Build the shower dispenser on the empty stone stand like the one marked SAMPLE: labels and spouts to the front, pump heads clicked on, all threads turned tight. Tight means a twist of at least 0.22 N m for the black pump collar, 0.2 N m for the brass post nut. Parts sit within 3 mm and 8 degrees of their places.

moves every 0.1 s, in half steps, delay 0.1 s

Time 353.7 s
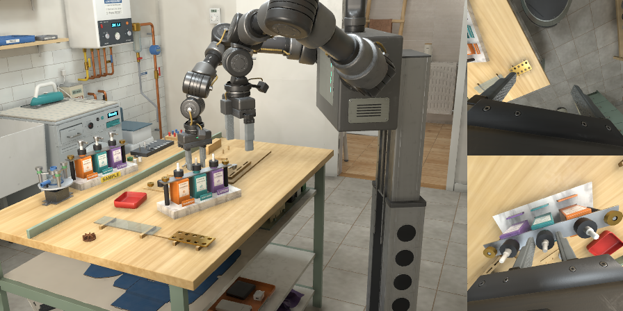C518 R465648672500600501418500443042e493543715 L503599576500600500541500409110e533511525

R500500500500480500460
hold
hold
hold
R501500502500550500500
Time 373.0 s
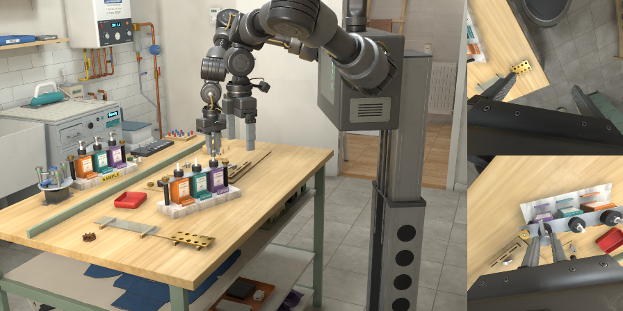C518 R480638684499600501423499436022e497532730 L504599576500600500541500409110e533511525

hold
hold
R501518502
R501514502
R501506502e500498500
R501500502e502492499
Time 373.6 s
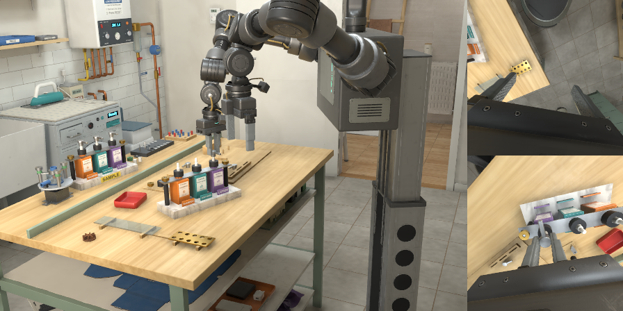C518 R480639684499600500424500435021e497532731 L504599576500600500541500409110e533511525

R501496502
R501494502
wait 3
R503498501500500500500
hold
hold
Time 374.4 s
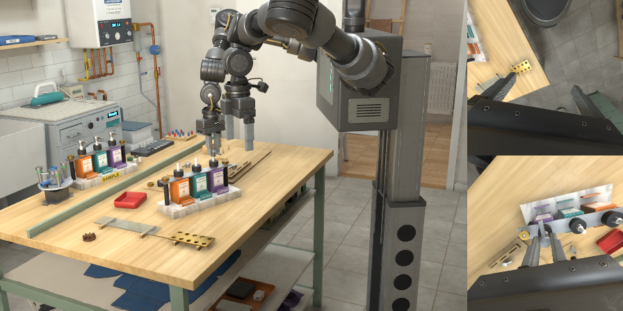C518 R480639684499600500424499435021e497532731 L503599576500600500541500409110e533511525

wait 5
R501500502500500500510
hold
hold
hold
R500496500
R500486500
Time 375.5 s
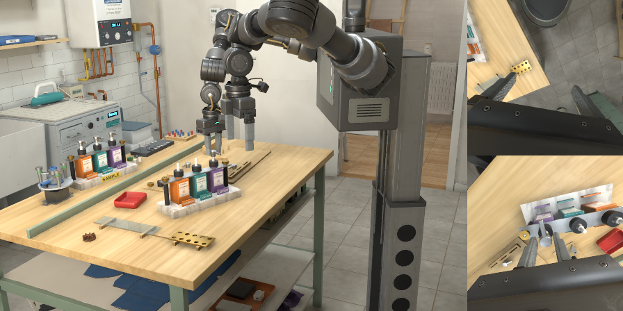C518 R480639684499600500424499436031e497532731 L503599576500600500541500409110e533511525

R501472502500500500509
R504460511499506498500
R508456527499514498500
R514470552500528500500
R520492578500540500500
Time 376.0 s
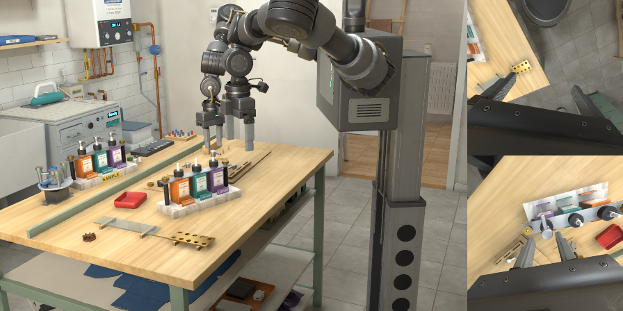C518 R481632686500600500421500439040e499527734 L503599576500600500541500409110e533511525

R524522600500552500500e522530599
R528546614500560500500e526556615
R530564619499564498500e533574616
R530570619499562498500e543578614
R531572617502562499500e551582609
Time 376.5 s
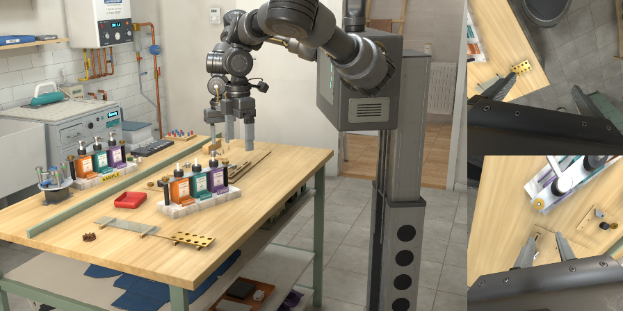C518 R487638710500600499402500479040e505535759 L503599576500600500541500409110e533511525

R531572617502562499500e563584606
R531572617502564499500e566570592
R528568616500562500500e572552584
R527562606501556502500e565542567
R523554590501546502500e566546558
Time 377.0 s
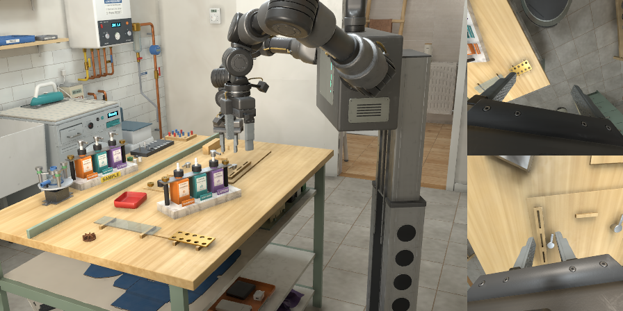C518 R494655739501600499405501532040e520552783 L503599576500600500541500409110e533511525

R516536562500534500500e548534539
R510522537500520500500e528518521
R503510514e509506507
Re503506501
hold
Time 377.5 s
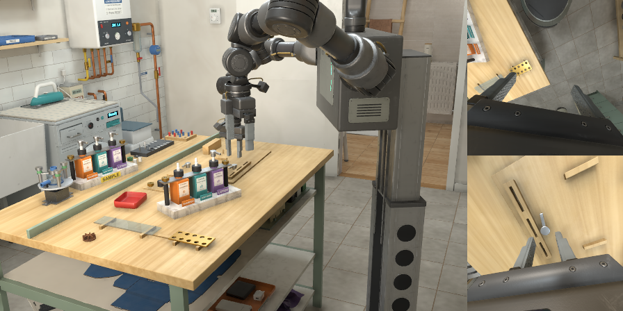C518 R498664754500600499417500555040e531559792 L503599576500600500541500409110e533511525

R500498500500502500500
hold
hold
R502502499
R501506497
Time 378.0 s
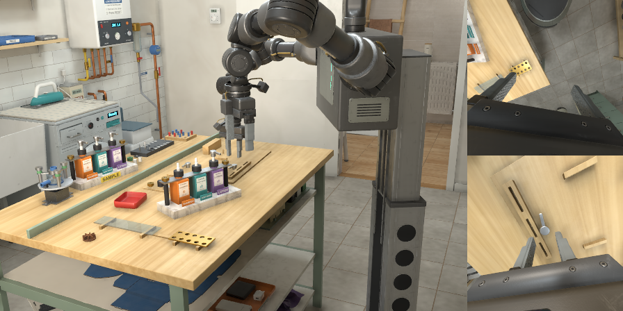C518 R498664754500600499417500556040e531560792 L503599576500600500541500409110e533511525

R501514497
R499526498500502500500
R499538498500504500500
R500542500
R499536498
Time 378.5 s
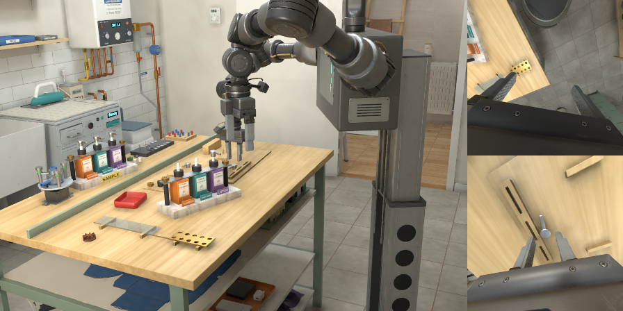C518 R498668753500600499418500557040e530563791 L503599576500600500541500409110e533511525

R500524500
R500512500501502502460
hold
R502502499500500500500
hold
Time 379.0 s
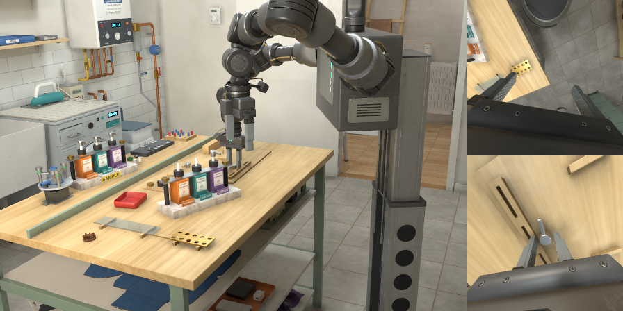C518 R498674753500600500419500558026e529566790 L503599576500600500541500409110e533511525

hold
hold
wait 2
R500490500
R500478500
R499458498
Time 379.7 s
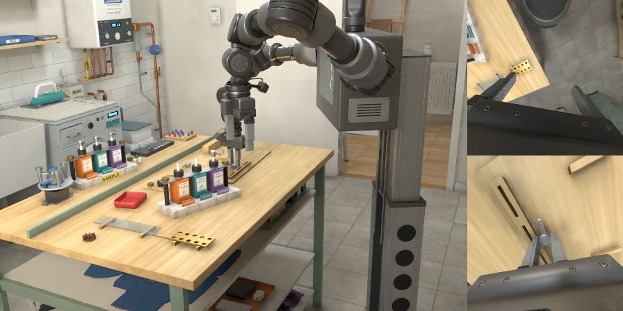C518 R498673753500600500418500558021e529566790 L503599576500600500541500409110e533511525

R497444493500498500500
R490432476500490500500e490458495
R482426455500480500500
R472426429502466499500
R463428407502458499500
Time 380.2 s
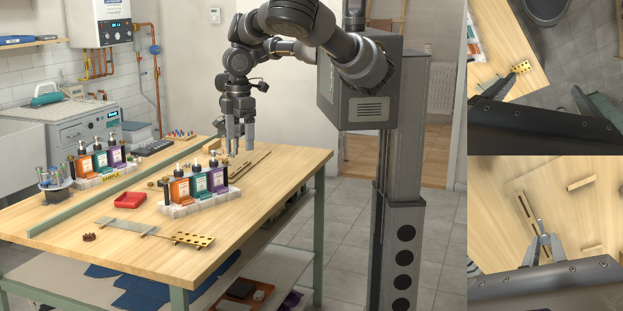C518 R496658747499600500414500550021e528558790 L504599576500600499541500409110e532511525

R456430393502452499500
R454432389499450498500
R456432388499448498500e433450412
R456432388500448500500e440446408
R456432388500446500500e446446401
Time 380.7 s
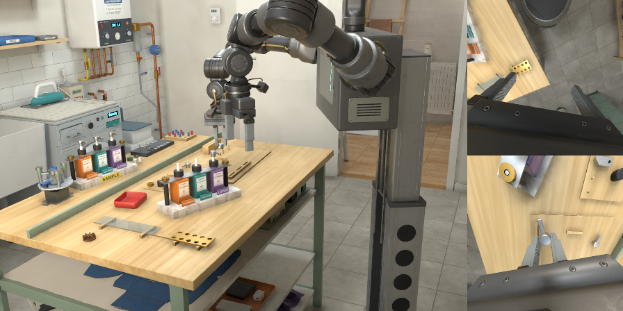C518 R485641721500600500400500510021e511547772 L503599576500600499541500409110e532511525

R456438388500448500500
R455448387500448500500
R455462387498448501500
R454480389498448501500
R456498393498450501500
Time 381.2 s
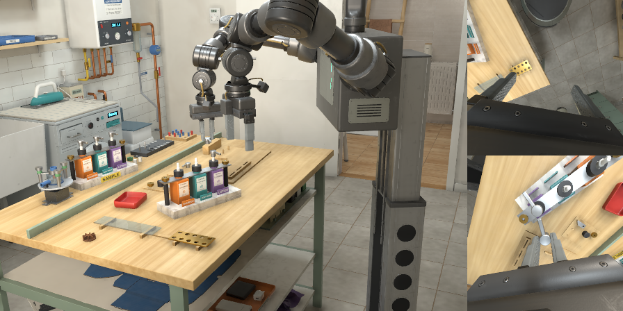C518 R474628693500600500406500465021e499537746 L503599576500600500541500409110e533511525

R461514401500456500500
R468524418501462502500
R479526446501476502500
R489522472498486501500
R494512491498494501500
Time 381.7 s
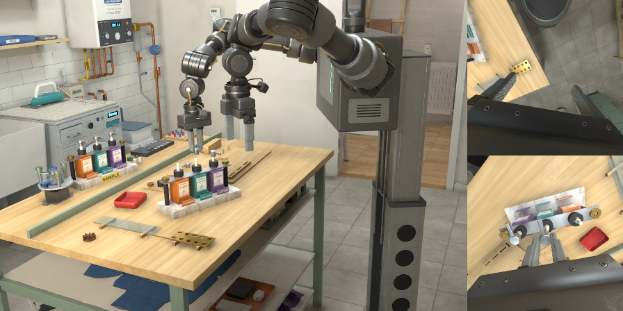C518 R466632673500600501422501438021e494539722 L503599575500600500541500409110e533511525

hold
R500500500
hold
hold
hold
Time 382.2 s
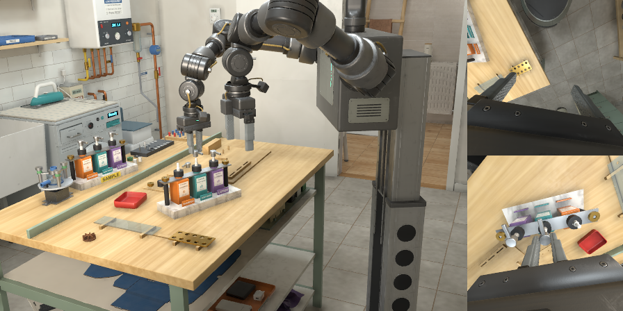C518 R465633672500600500423500436021e494540721 L503599576500600500541500409110e533511525

R501500502
R501502504
R501504502500502500500
R500508500
R500508500
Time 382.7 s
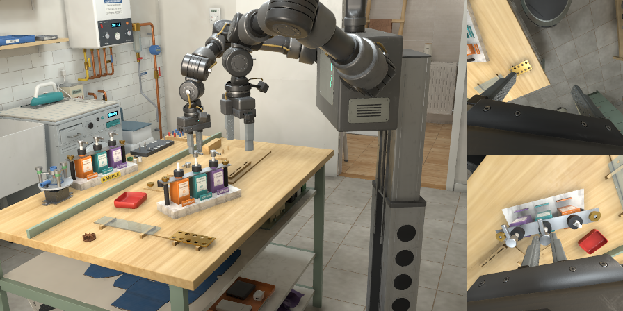C518 R465634672500600500422500437021e494540721 L503599576500600500541500409110e533511525

R500510500
R501510502
R501510502
R500510500
R500508500
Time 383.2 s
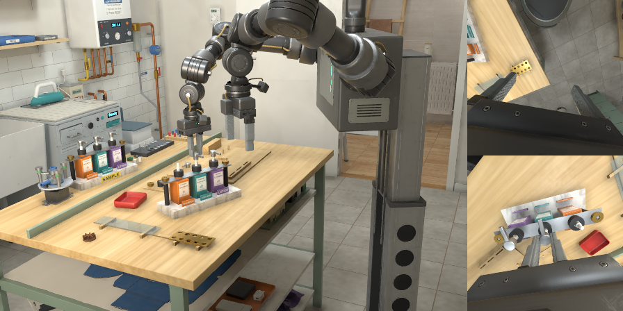C518 R465636672500600500422500437021e494542721 L503599576500600500541500409110e533511525

R500508500
hold
hold
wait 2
R500506500
R501510502
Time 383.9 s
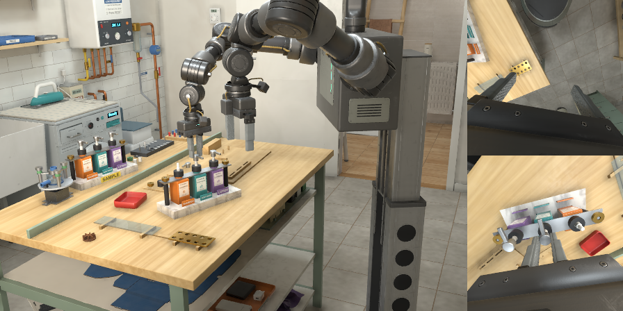C518 R465637672500600500422500437021e494543721 L503599576500600500541500409110e533511525

R501514502
R501520502
R501526502
R501532502
R499532503
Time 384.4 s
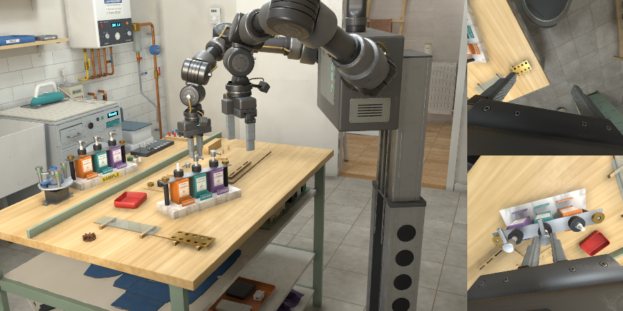C518 R465637672499600500422499437021e494543720 L504599576500600500541500409110e533511525

R499534503
hold
hold
hold
hold
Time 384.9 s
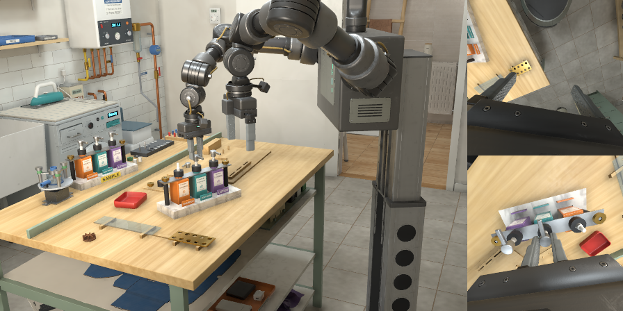C518 R465639672499600500422499437022e493544720 L504599576500600500541500409110e533511525

hold
R501516502
R501510502
R501504502
R501498502
R501496502
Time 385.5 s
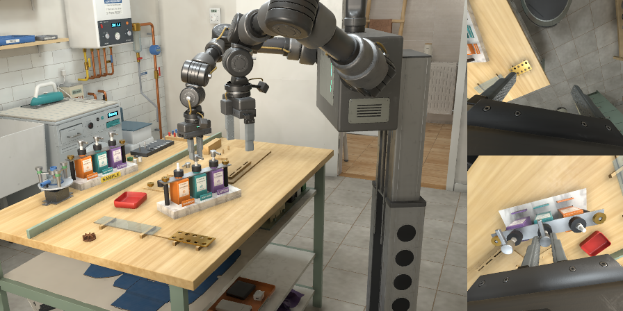C518 R465639672500600500422499437021e493544721 L503599576500600500541500409110e533511525

hold
hold
R500500500500500500500
hold
hold
hold
R501500502500500500510
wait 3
